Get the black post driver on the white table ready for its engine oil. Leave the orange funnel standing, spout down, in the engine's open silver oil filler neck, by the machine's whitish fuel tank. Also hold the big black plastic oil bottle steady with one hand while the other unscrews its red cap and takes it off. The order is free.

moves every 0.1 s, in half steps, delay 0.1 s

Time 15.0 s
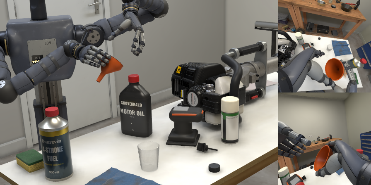C518 R472602672583545466492450414087t515496624i521599625m504596625r488594622l473595607e367628681 L485587680442570458421466552096t515512623i521398625m504394625r487393622l472396602e523568785

Rt501508501i499494501m500501500
Rt501505501i499495501
Rt501506501i500493501
Rt501507501
hold
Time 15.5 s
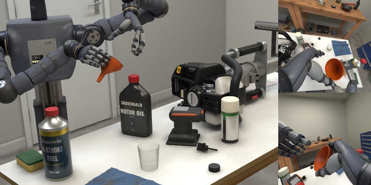C518 R472602672583545466492450414088t515495624i521599625m504596625r488593622l473595607e367628681 L485587680442570458421466552096t515512623i521398625m504394625r487393622l472396602e523568785

hold
Rt500507501
Rt500506501i499495501
Rm500501500
hold
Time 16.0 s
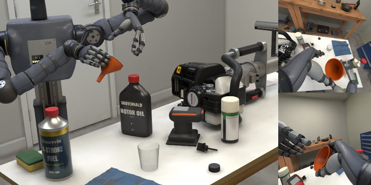C518 R472602672583545466492450414088t515495624i521599625m504597625r488593622l473595607e367628681 L485587680442570458421466552096t515512623i521398625m504394625r487393622l472396602e523568785

Ri500495501
Ri500494501
Rt500507501
hold
hold
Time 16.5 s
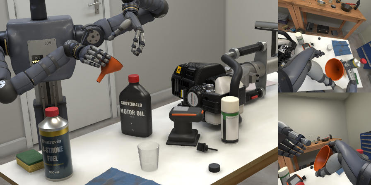C518 R472602672583545466492450414089t515495624i521599625m504597625r488593622l473595607e367628681 L485587680442570458421466552096t515512623i521398625m504394625r487393622l472396602e523568785

hold
hold
Rt500506501
hold
Ri500495501
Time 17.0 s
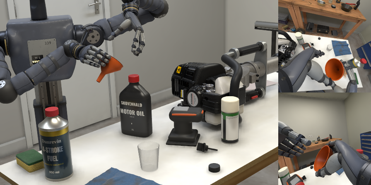C518 R472602672583545466492450414089t515495624i521599625m504597625r488593622l473595607e367628681 L485587680442570458421466552096t515512623i521398625m504394625r487393622l472396602e523568785

hold
hold
hold
L479522488498498499500
L459546476499496497500
